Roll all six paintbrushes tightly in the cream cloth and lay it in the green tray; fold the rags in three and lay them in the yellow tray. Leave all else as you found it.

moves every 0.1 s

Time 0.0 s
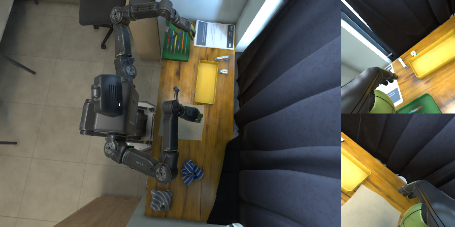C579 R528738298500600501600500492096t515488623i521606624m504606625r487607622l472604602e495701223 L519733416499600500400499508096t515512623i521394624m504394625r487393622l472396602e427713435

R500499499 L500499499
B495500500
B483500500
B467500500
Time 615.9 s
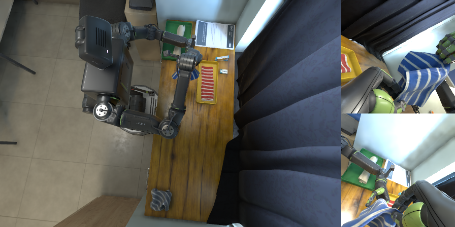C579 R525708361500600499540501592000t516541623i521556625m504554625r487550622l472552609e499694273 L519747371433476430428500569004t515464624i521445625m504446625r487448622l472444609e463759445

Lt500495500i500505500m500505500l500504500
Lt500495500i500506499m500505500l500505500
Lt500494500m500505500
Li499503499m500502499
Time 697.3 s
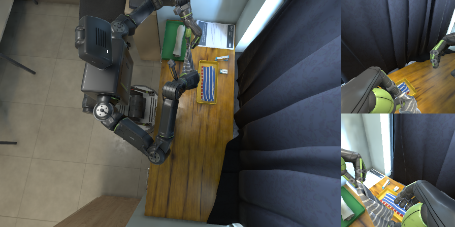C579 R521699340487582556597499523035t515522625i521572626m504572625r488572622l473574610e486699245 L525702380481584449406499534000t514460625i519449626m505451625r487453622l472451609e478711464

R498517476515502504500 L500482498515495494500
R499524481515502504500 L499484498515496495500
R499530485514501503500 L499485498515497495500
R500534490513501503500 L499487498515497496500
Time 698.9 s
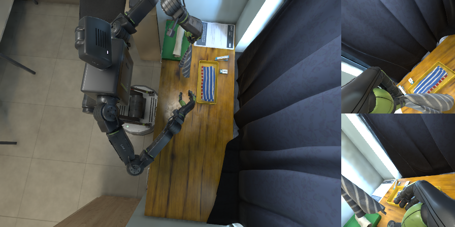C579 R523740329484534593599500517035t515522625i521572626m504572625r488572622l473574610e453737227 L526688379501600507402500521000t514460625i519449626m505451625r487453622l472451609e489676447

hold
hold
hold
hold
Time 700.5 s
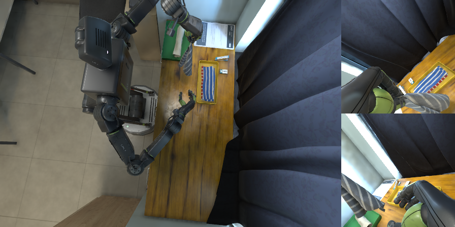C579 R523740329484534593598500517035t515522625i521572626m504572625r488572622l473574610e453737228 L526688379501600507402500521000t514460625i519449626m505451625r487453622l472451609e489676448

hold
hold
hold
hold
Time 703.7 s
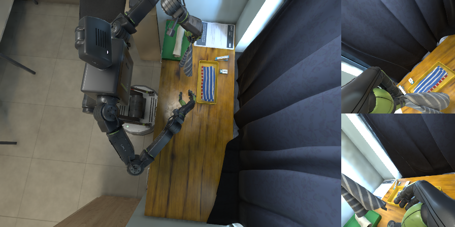C579 R523740329484534593598500517035t515522625i521572626m504572625r488572622l473574610e453737228 L526688379501600507402500521000t514460625i519449626m505451625r487453622l472451609e489676448

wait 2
L499500500502500499500
L499500501504500498500e497492499
L499499502507500498500e495486499
L499499503509501498500e494484498
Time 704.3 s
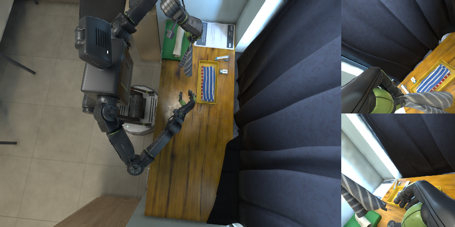C579 R523740329484534593598500517035t515522625i521572626m504572625r488572622l473574610e453737228 L527688380503599512402500521000t514460625i519449626m505451625r487453622l472451609e488673447

L499500502512501497500e494482495
L500500503513501496500e494481493
L500500503514501496500e494481493
L500500503514501496500e494481492
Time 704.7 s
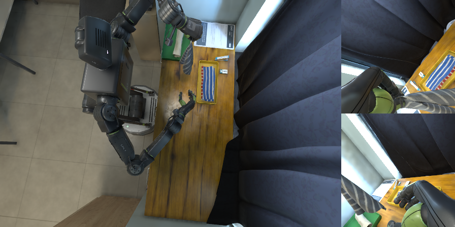C579 R523740329484534593598500517035t515522625i521572626m504572625r488572622l473574610e453737228 L527689382508595531403501523000t514460625i519449626m505451625r487453622l472451609e485665445

L500500504514501496500e493481491
L500501504515501496500e493481490
L500501503515501496500e493481489
L500501503514501496500e493481489
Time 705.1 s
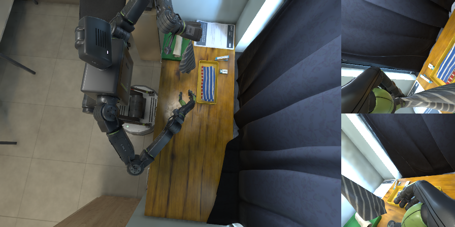C579 R523740329484534593598500517035t515522625i521572626m504572625r488572622l473574610e453737228 L528689384513587548403501524000t514460625i519449626m505451625r487453622l472451609e482657441

L500501504514501496500e492482489
L499501504514501496500e491482488
L500501504514501496500e491482486
L500501504514501496500e491482486
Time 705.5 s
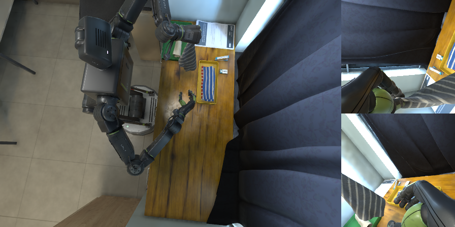C579 R523740329484534593598500517035t515522625i521572626m504572625r488572622l473574610e453737228 L529689386519572567404501526000t514460625i519449626m505451625r487453622l472451609e479649435

L500502504512501497500e492485486
L500501504510501498500e495490489
L499500503508501498500
L499500502506500498500
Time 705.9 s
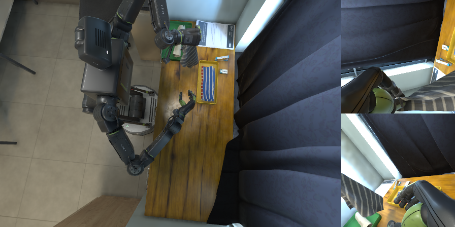C579 R523740329484534593598500517035t515522625i521572626m504572625r488572622l473574610e453737228 L529690388523559577404500528000t514460625i519449626m505451625r487453622l472451609e476645431

hold
hold
hold
hold
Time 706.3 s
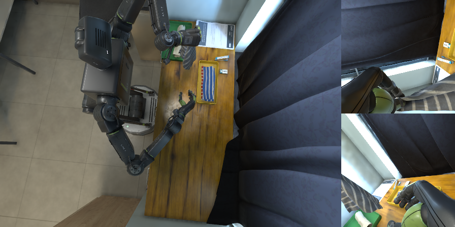C579 R523740329484534593598500517035t515522625i521572626m504572625r488572622l473574610e453737228 L529690388523557579404501527000t514460625i519449626m505451625r487453622l472451609e477644430

hold
hold
hold
hold
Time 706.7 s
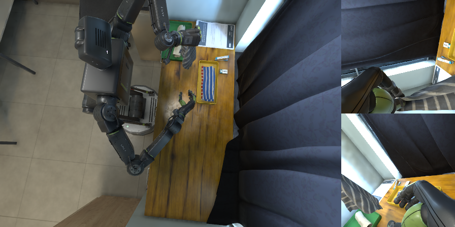C579 R523740329484534593598500517035t515522625i521572626m504572625r488572622l473574610e453737228 L529690388523557579404501528000t514460625i519449626m505451625r487453622l472451609e477644430

hold
hold
hold
hold
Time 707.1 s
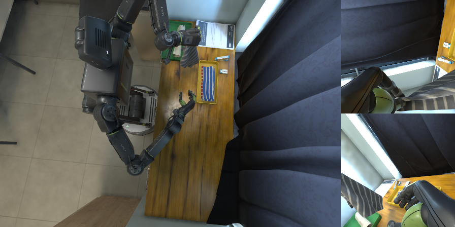C579 R523740329484534593598500517035t515522625i521572626m504572625r488572622l473574610e453737228 L529690388523557579404501527000t514460625i519449626m505451625r487453622l472451609e477644430

hold
hold
hold
hold
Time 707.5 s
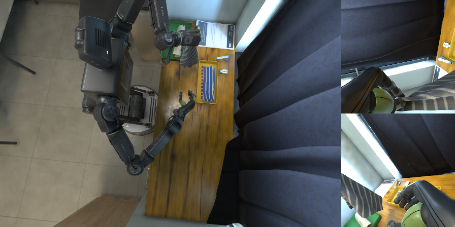C579 R523740329484534593598500517035t515522625i521572626m504572625r488572622l473574610e453737228 L529690388523557579404501527000t514460625i519449626m505451625r487453622l472451609e477644430

hold
hold
hold
hold
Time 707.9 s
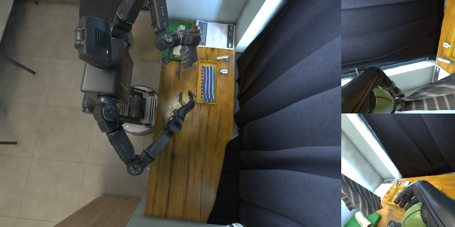C579 R523740329484534593598500517035t515522625i521572626m504572625r488572622l473574610e453737228 L529690388523557579404501527000t514460625i519449626m505451625r487453622l472451609e477644430

hold
hold
hold
hold
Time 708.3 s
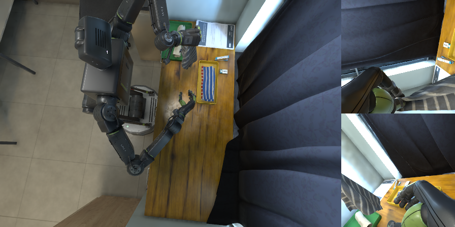C579 R523740329484534593598500517035t515522625i521572626m504572625r488572622l473574610e453737228 L529690388523557579404501527000t514460625i519449626m505451625r487453622l472451609e477644430

hold
hold
hold
hold
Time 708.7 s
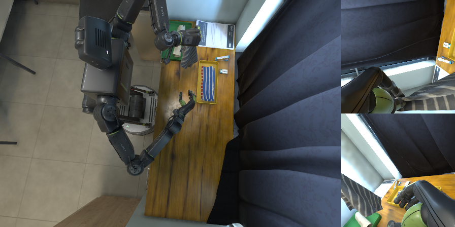C579 R523740329484534593598500517035t515522625i521572626m504572625r488572622l473574610e453737228 L529690388523557579404501527000t514460625i519449626m505451625r487453622l472451609e477644430

hold
hold
hold
hold
L499499501500501500500
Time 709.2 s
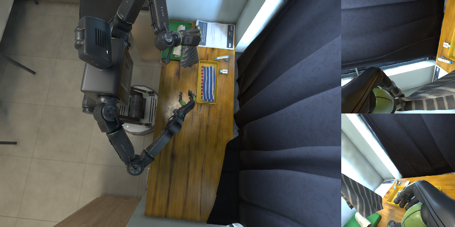C579 R523740329484534593598500517035t515522625i521572626m504572625r488572622l473574610e453737228 L529690388523557579404501527000t514460625i519449626m505451625r487453622l472451609e477644430

R500499501500499500500 L498499501499502501500
R501498502i500499500 L497499501498504501500
R502498503501498500500 L497498501498507502500
R502498504501498501500 L497498501497510502500
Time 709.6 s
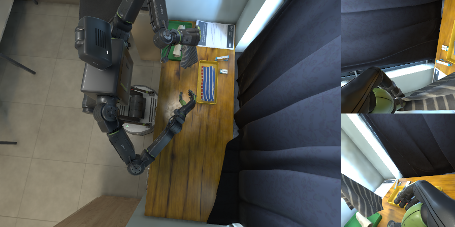C579 R523740329482533593598500519035t515522625i521571626m504572625r488572622l473574610e454738228 L529690388527559576406499533000t514460625i519449626m505451625r487453622l472451609e476645433

R503498504501497501500 L496498501496512503500
R505498504502497500500m500499500l500499500 L495498502495514504500
R505498504502497500500 L495499501494515505500
R505499505501497501500 L495499501494515504500
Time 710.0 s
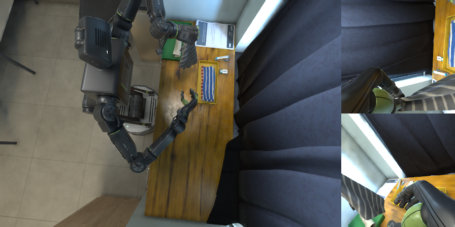C579 R525739331478531592597500523034t515522625i521571626m504571625r488572622l473574610e456740231 L528690388537566565414497551000t514460625i519449626m505451625r487453622l472451609e473650444

R505498505501496500500 L495498501495515504500
R505498504502496500500t500501500i500499500r500499500 L496498501495515504500
R505498504502497500500 L496498501495515504500
R504498504502497501500 L495498501494515505500e489517522
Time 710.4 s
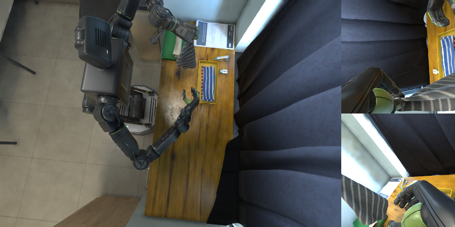C579 R528739333473529592596501528033t515523625i521571626m504571625r488571622l473573610e460742235 L527689387546573550428497570000t514461625i519450625m505451625r487453622l472451609e469657454

R504497504502496500500 L495499501494515505500
R504498504502496500500m500499500 L496498500495515504500
R505498504501497501500 L496499499496516504500
R505498504501497501500 L496499499496516504500
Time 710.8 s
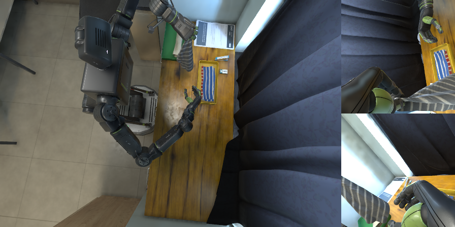C579 R529738334468526591594500533033t515523625i521570626m504571625r488571622l473573610e463744238 L525689387550579535443499582000t514461625i519450625m505451625r487453622l472451609e466665462

R504499504502497500500 L495499499498516503500
R504498505502497500500t500501500i500499500r500499500l500499500 L495499499499516502500
R504498504501497500500 L495499498500516502500
R504498504501496500500 L495499498500516502500
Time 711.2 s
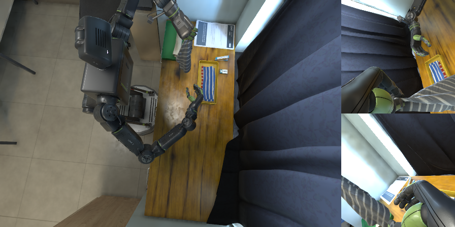C579 R532738337463524590592500538032t515523625i521570626m504570625r488570622l472573610e466745242 L524689386554582519468499595000t513461625i519450625m505451625r487453622l472451609e464671466

R504499504502496501500 L495499497500517502500
R504498505502497501500t500501500m500499500 L496499497500517502500e499506503
R504498505502497500500 L496499497500516502500
R503498505502497500500 L495498497500516502500
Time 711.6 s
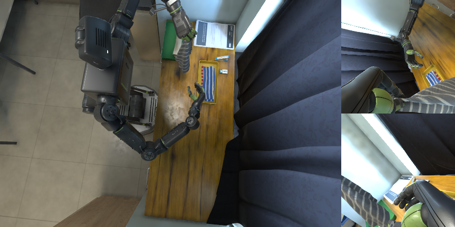C579 R534737339458521588590500543030t515524625i521569626m504570625r488570622l472573610e470746246 L522690384554584505492499600000t513461625i519451625m505451625r487453622l472451609e464674467

R503498505501497501500 L495498497500517502500
R503498506501496501500 L496499497500517502500
R504498506501496501500 L496500497500516502500
R504498506501497501500 L496499497500516502500
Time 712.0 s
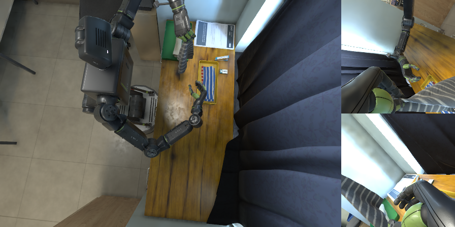C579 R535737341453519586588501548030t515524625i521569626m504569625r488570622l472573610e473747251 L521690382551586492516499599000t513461625i519451625m505451625r487453622l472451609e466677467

R503498506501497500500 L496499496500517502500
R502498506502496500500 L496499496500517501500
R503498506502496501500 L496499496500517501500e507500496
R503498507501497501500 L496499496500516500500
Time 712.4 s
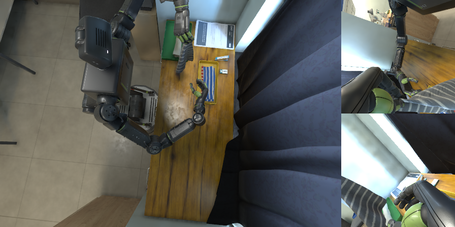C579 R537736344448516584585500553030t515524625i521569626m504569625r488570622l472573610e477747255 L519689381545587479540501591000t513461625i519451625m505451625r487453622l472451609e470678465

R502498507501497500500 L496499496501516500500
R502497507501497500500 L496499497501517500500
R503497507501496501500 L497499496500517500500
R502498507501496501500 L497500496500516500500
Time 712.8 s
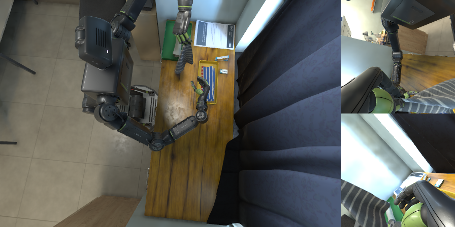C579 R538736347445515582583500556030t515524625i521569626m504569625r488570622l472573610e480746260 L518689379540587470559500581000t512461625i519452625m505451625r487453622l472451609e474678463

R502498507502497501500 L497499496500516500500
R502498507502497501500 L496499496501517500500
R502498507501497501500 L496499496501517500500e512497489
R502498506501496500500 L497499496500516500500e511496489
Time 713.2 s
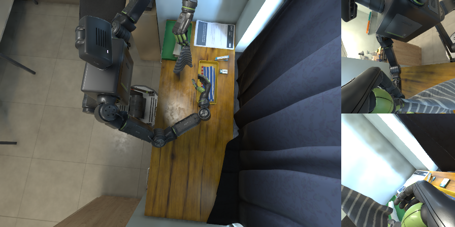C579 R540736351440512579579501561030t515524625i521569626m504569625r488570622l472573610e483745264 L517690377530587460579500561000t512461625i519452625m505451625r487453622l472451609e480678458

R502498506501497500500 L498499496500514500500
R501498505501498500500 L498499496500511500500
R500498503501498500500 L498499497500509500500
R500498501 L498499498501506500500
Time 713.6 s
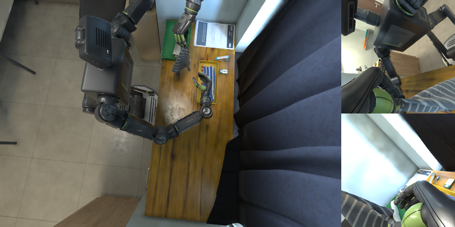C579 R540735353436511576577500564030t515524625i521569626m504569625r488570622l472573610e485744268 L516689376523586455589501546000t512461625i519452625m505451625r487453622l472451609e483678455

L498499498501503500500
R499499500
hold
hold
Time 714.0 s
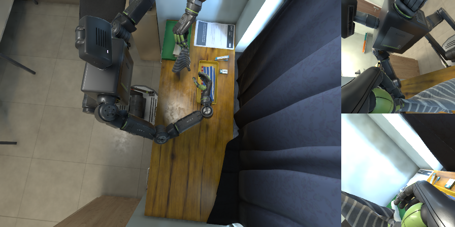C579 R541735353436511576577500564030t515524625i521569626m504569625r488570622l472573610e485744269 L516689376521587455590500544000t512461625i519452625m505451625r487453622l472451609e484677454

hold
hold
hold
hold
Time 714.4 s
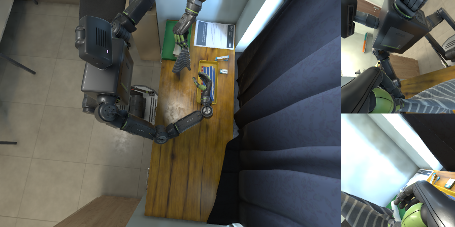C579 R541735353436511576577500564030t515524625i521569626m504569625r488570622l472573610e485744269 L516690376521587455590500544000t512461625i519452625m505451625r487453622l472451609e484677454

hold
hold
hold
hold
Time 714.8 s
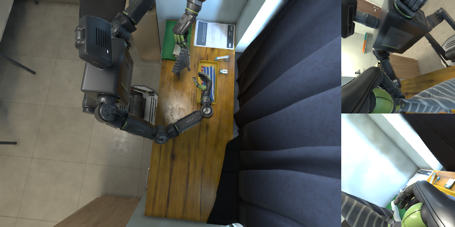C579 R541735353436511576577500564030t515524625i521569626m504569625r488570622l472573610e485744269 L516689376521587455590500544000t512461625i519452625m505451625r487453622l472451609e484677454

hold
R499499498
L498499498
hold
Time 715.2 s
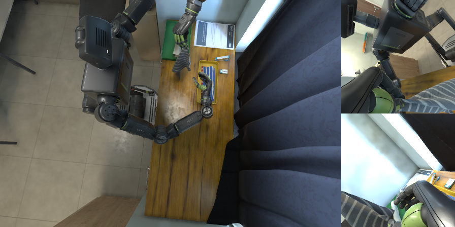C579 R541735353436511576577500564030t515524625i521569626m504569625r488570622l472573610e485744269 L516690376521587455590500544000t512461625i519452625m505451625r487453622l472451609e484677454

hold
hold
hold
hold
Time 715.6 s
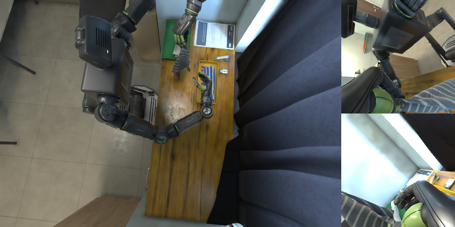C579 R541735353436511576577500564030t515524625i521569626m504569625r488570622l472573610e485744269 L516690376521587455590500544000t512461625i519452625m505451625r487453622l472451609e484677454

hold
hold
hold
hold
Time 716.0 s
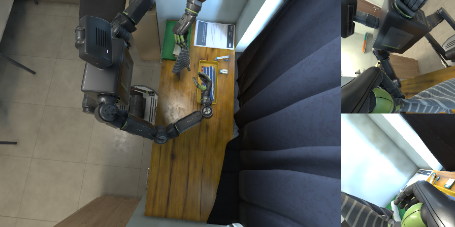C579 R541735353436511576577500564030t515524625i521569626m504569625r488570622l472573610e485744269 L516690376521587455590500544000t512461625i519452625m505451625r487453622l472451609e484677454

hold
hold
hold
hold
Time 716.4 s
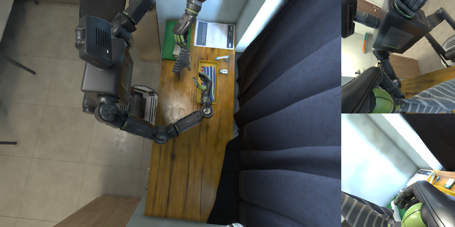C579 R541735353436511576577500564030t515524625i521569626m504569625r488570622l472573610e485744269 L516690376521587455590500544000t512461625i519452625m505451625r487453622l472451609e484677454

hold
hold
hold
hold
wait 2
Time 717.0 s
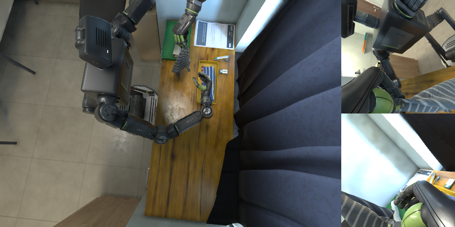C579 R541735353436511576577500564030t515524625i521569626m504569625r488570622l472573610e485744269 L516690376521587455590500544000t512461625i519452625m505451625r487453622l472451609e484677454

R497499501
R494500503
R491501506
R489501509
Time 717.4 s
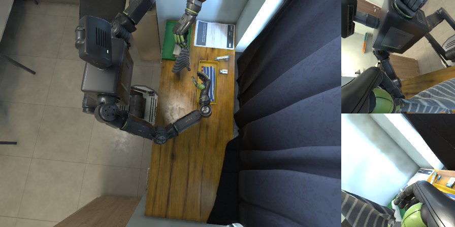C579 R538736355436511576577500564030t515524625i521569626m504569625r488570622l472573610e484745268 L516690376521587455590500544000t512461625i519452625m505451625r487453622l472451609e484677454

R487501512
R485502513
R485503514500500501500
R485503514
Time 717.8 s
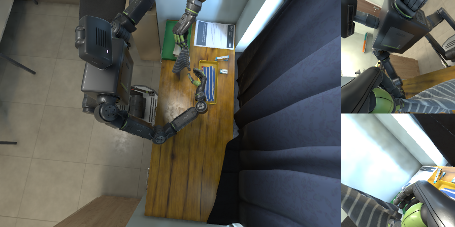C579 R533737361436510576577501564030t515524625i521569626m504569625r488570622l472573610e482748268 L516690376521587455590500544000t512461625i519452625m505451625r487453622l472451609e484677454

R486502512
R488502510
R491501507
R493500505
